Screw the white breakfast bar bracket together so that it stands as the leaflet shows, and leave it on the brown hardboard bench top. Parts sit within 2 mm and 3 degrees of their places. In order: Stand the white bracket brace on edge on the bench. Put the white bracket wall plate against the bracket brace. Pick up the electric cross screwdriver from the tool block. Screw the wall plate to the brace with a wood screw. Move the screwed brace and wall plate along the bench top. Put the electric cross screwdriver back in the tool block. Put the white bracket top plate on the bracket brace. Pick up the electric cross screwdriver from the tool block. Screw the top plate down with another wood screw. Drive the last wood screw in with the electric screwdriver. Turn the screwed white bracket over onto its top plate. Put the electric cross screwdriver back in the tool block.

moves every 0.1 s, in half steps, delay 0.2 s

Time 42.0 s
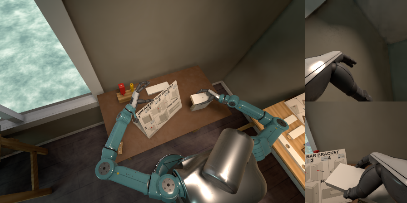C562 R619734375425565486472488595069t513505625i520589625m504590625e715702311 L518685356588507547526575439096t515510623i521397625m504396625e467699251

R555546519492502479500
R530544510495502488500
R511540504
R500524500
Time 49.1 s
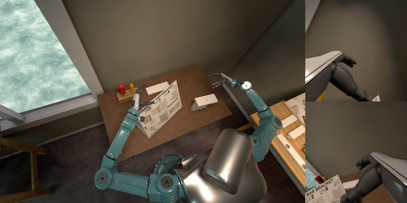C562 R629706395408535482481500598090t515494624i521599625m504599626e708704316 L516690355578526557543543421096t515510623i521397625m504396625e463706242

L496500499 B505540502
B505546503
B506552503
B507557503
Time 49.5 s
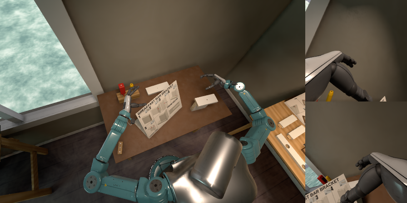C562 R613706391408535481480500598090t515494624i521599625m504599626e690704312 L499690351578526557544543421096t515510623i521397625m504396625e446705237

B507561504
B507564504
B508567504
B508568504
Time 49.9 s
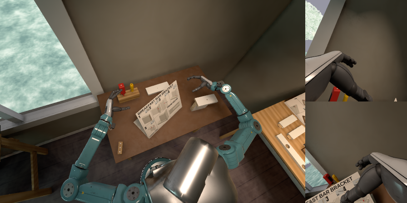C562 R585706385409535480479500598090t515494624i521599625m504599626e663704307 L472690343577526558545543421096t515510623i521397625m504396625e420705229

R497500501499500502500 B508568504
B508567504
B508566504
B508563504
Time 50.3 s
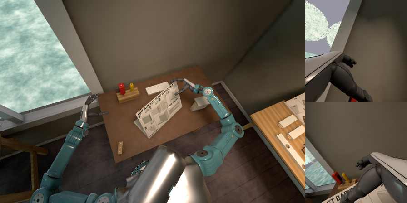C562 R557706379409535479478500598090t515494624i521599625m504599626e640704302 L445690335577526559546543422096t515510623i521397625m504396625e398705222

B507559503
B506554503
B506548503
B505542503
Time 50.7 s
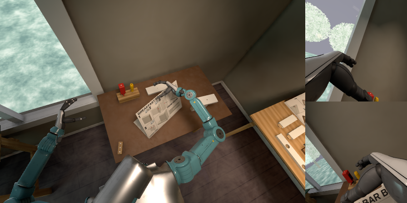C562 R528706372409535478477500597090t515494624i521599625m504599626e612704296 L416690327576526560547543422096t515510623i521397625m504396625e370705213

B504535502
B504528501
B503520501
B501512501
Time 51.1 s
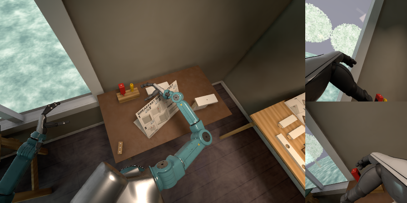C562 R506706366409535478476500597090t515494624i521599625m504599626e590704291 L395690320575526560547543423096t515510623i521397625m504396625e349705205

hold
hold
hold
R500500500
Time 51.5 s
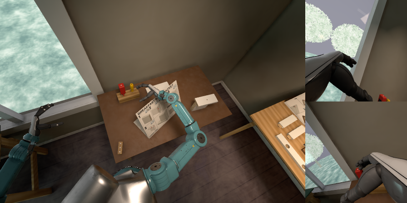C562 R502706365409535477476500597090t515494624i521599625m504599626e586704290 L390690319575526561547543423096t515510623i521397625m504396625e346705204

hold
hold
hold
hold
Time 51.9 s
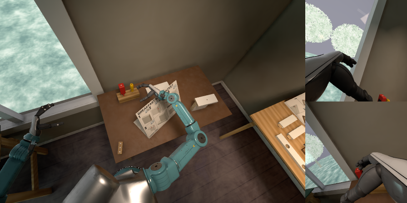C562 R502706365409534477476500597090t515494624i521599625m504599626e587704290 L391690319575526561547543423096t515510623i521397625m504396625e346705204

R491504510492504499500t500501500i500498500 L501500498492496499500
R483510522484508497500t500505500i500495500m500494500 L501498498484492497500
R473514533474510496500t500505500i500495500m500491500 L501504498478490497500
R468518540468514496500t500505500i500495500m500496500 L501510498474488496500
R463520545466516495500t500505500i500495500m500496500 L501512498476488497500
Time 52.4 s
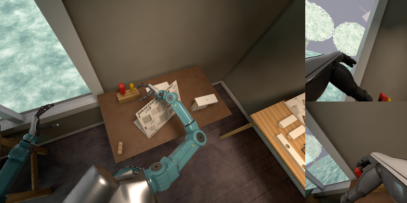C562 R501707367409534478479506597086t515496624i521597625m504598626e585704292 L391690319574529561550538422096t515510623i521397625m504396625e346706204

R463522545466516494500t500502500i500499500m500500499 L501512498484490497500
R463520545464516493500t500504500i500497500m500497499 L501508498492494499500
R463520545464516493500t500502500m500498500
R463520545466518494500t500505500i500496500
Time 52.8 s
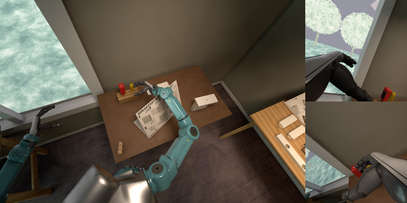C562 R493711376407531479489530595074t515502624i521591625m504591625e576705301 L391693318570537562557524421096t515510623i521397625m504396625e346706206

R463520543466518494500t500501500i500499500
R462520540470520490500
R463522537473524487500i500501500
R465520531478526483500
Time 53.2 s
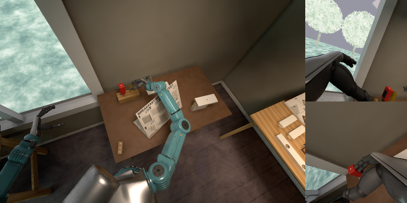C562 R485716387406530483503557582068t515505624i521588625m504589625e560703311 L391693318569538562558523422096t515510623i521397625m504396625e346706206

R467518525483528480500
R470516516489528475500
R474514509496528473500
R479512500503528471500
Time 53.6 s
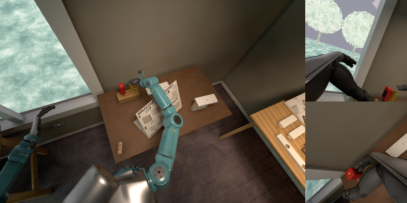C562 R478720394408540495525567570069t515505624i521589625m504589625e550699316 L391693318569538562558523422096t515510623i521397625m504396625e346706206

R483510495507526471500
R487510489510524470500
R487508488512522470500
R488508486512522470500
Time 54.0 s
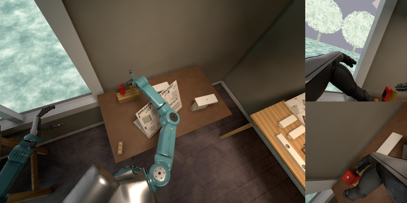C562 R474723394418556511548559564069t515505624i521589625m504589625e547696317 L391693318569538562558523422096t515510623i521397625m504396625e346706206

R488508486512522470500
R486510485512522470500
R487510488512522470500
R487510488512522470500
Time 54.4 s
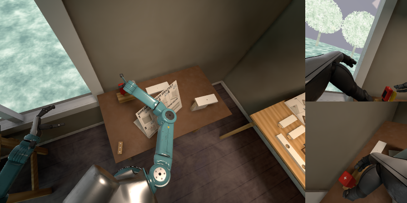C562 R472725392435570528570541559069t515505624i521589625m504589625e542694318 L391693318569538562558523422096t515510623i521397625m504396625e346706206

R487508488514522471500
R487510488512522470500
R487510488511520472500e437490499
R488508490509516478500e448488498
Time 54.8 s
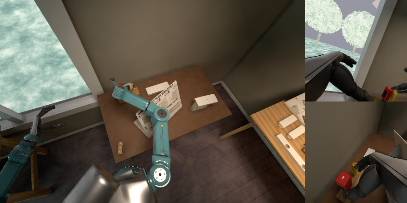C562 R470728390460580545587516547069t515505624i521589625m504589625e528693320 L391693318569538562558523422096t515510623i521397625m504396625e346706206

R494506494507512483500e461490496
R497504497e480494498
hold
R500502500500500500500
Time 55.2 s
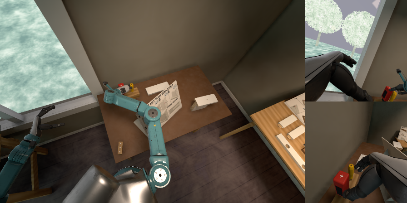C562 R469729388478581554592500538069t515505624i521589625m504589625e520691319 L391693318569538562558523422096t515510623i521397625m504396625e346706206

hold
hold
R495516509t500504500i500495500m500495500
R491532520i500497500m500498500e478500497
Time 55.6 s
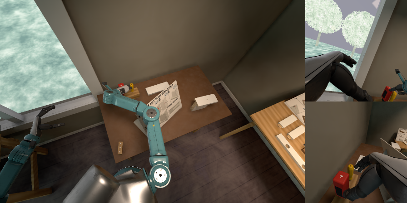C562 R469730388478581554593500538069t515505624i521589625m504589625e520691319 L391693318569538562558523422096t515510623i521397625m504396625e346706206

R490540526t500502500
R490536526t500502500i500498500m500499500
R490538524t500508500i500494500m500496500
R490536524t500502500i500498500m500499500
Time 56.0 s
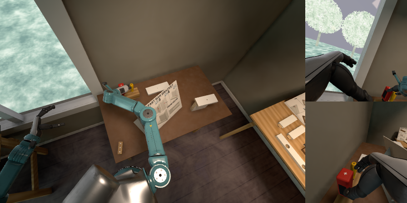C562 R467737393478582554593500538063t515508624i521586625m504586625e514692318 L391693318569538562558523422096t515510623i521397625m504396625e346707206

R489534522m500499500
R492528518t500497500i500502500
R496516511
Rt500499500
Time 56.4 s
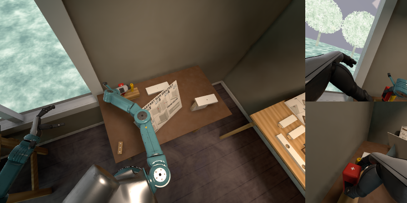C562 R465744397478582553593500538058t515511624i521583625m504584625e509695316 L391693318569538562558523422096t515510623i521397625m504396625e346707206

hold
hold
Rt500505500i500495500m500495500
hold
Ri500495500m500495500
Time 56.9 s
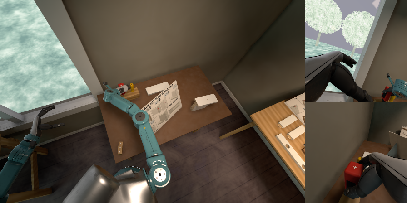C562 R465745398478581554593500538058t515510625i521583625m504583626e506696316 L391693318569538562558523422096t515510623i521397625m504396625e346707206

Rt500504500i500495500m500495500
Rt500504500i500495500m500495500
Rt500504500i500495500m500495500
Rt500504500i500495500m500495500
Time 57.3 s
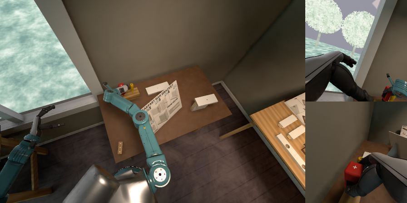C562 R465745398478581554593500538045t515516625i521576625m504576626e506696316 L391693318569538562558523422096t515510623i521397625m504396625e346707206

Rt500504500i500495500m500495500
Rt500499500i500495500m500494500
Rt500507499i500496499m500498499
Rt501520496i500489497m500495498
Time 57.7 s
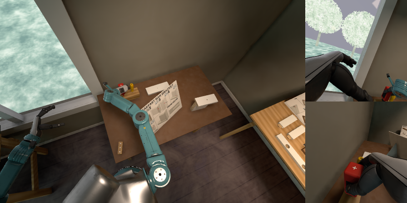C562 R465745399478581554593500538039t515517625i521572626m504572626e506696316 L391693318569538562558523422096t515510623i521397625m504396625e346707206

Rt502533491i499483495m500492497
Rt503534489i499481494m500490496
Rt503534489i499479494m501488496
hold
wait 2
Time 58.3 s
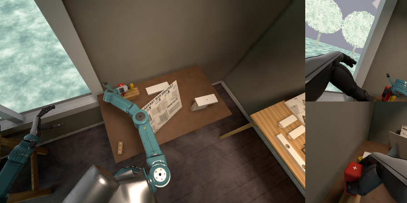C562 R465745398478581554593500538036t515521624i521571625m504572625e506696316 L391693318569538562558523422096t515510623i521397625m504396625e346707206

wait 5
R500478500
R500454500
R500434500
R501428498
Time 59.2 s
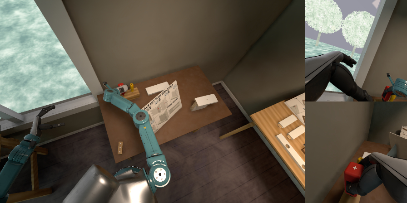C562 R465741399478581554592500538036t515521624i521571625m504572625e507694316 L391693318569538562558523422096t515510623i521397625m504396625e346707206

R502428501
R501432498500498500500
R500442494497488501500
R501456490495478503500
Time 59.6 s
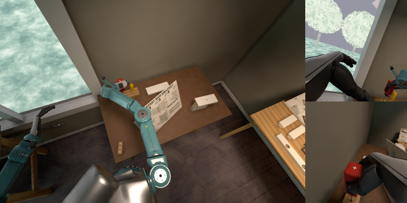C562 R465728398478581554592500538036t515521624i521571625m504572625e508688317 L391693318569538562558523422096t515510623i521397625m504396625e346707206

R502474488492470504500
R502488486491466503500
R501492484491464503500
R501492484490464505500
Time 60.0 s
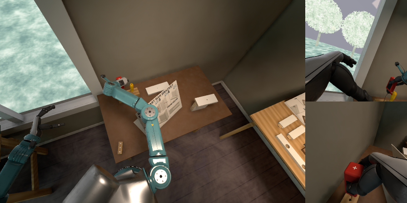C562 R465721396468583546585504553036t515521624i521571625m504572625e517683319 L391693318569538562558523422096t515510623i521397625m504396625e346707206

R501494484492464506500
R500494485492462506500
R499494485491462503500
R500494485491464503500
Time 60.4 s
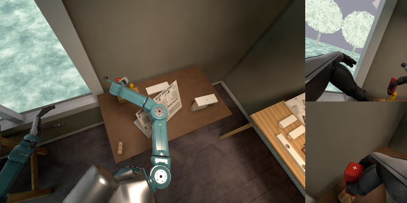C562 R464720392453584528565511575036t515521624i521571625m505572625e532683320 L391693318569538562558523422096t515510623i521397625m504396625e346707206

R501494484490464505500
R500494485490464505500
R499494485490464505500
R499494485492464504500
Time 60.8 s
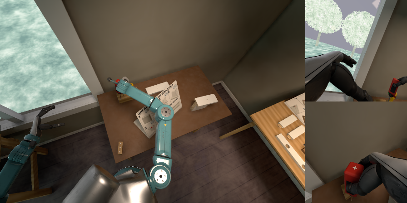C562 R464719388446584508542518589036t515521624i521571625m505572625e539684319 L391693318569538562558523422096t515510623i521397625m504396625e346707206

R499494485492464504500
R499494485491464503500
R497494482492462506500t504533489i500478493m500487496
R498494479494462506500
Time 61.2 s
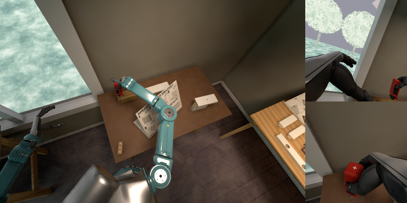C562 R463718384444582488517525595036t515521624i521571625m505572625e542684319 L391693318569538562558523422096t515510623i521397625m504396625e346707206

R501496471494464505500
R501500463494464505500
R500500454496462505500
R500502448498462506500
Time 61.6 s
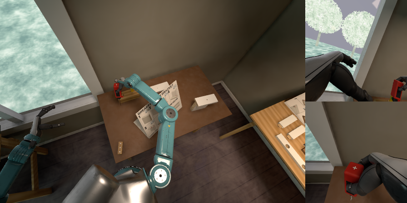C562 R463717377447579470490529595036t515521624i522571625m504572625e544686319 L391693318569538562558523422096t515510623i521397625m504396625e346707206

R502504440501462504500
R505506432503464505500
R505506424504464508500
R505506418504464508500t505533490
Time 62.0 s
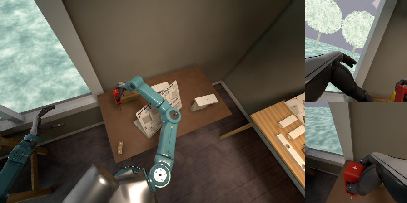C562 R463718364454578457463528589036t515521624i522571625m504572625e550690317 L391693318569538562558523422096t515510623i521397625m504396625e346707206

R506508409506462508500
R506512403508464509500
R507512399508464509500
R508512396508464509500
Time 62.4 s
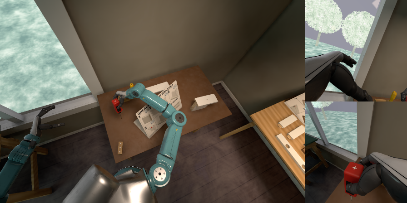C562 R464720348461578450442521579036t516520624i522571625m504572625e556693315 L391693318569538562558523422096t515510623i521397625m504396625e346707206

R507512393510464509500
R507514391510464509500e536508480
R507512391510464509500e529508482
R507512393508466509500e524508484
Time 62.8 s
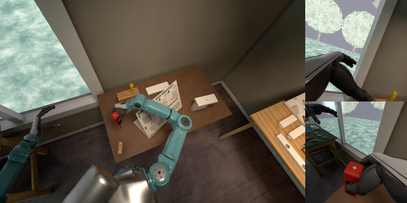C562 R466724322470580447421510560036t516520625i522571625m504571625e567697309 L391693318569538562558523422096t515510623i521397625m504396625e346706206

R507514397508466509500e519508487
R506516409508470509500e514508490
R504526440505480506500
R502534473
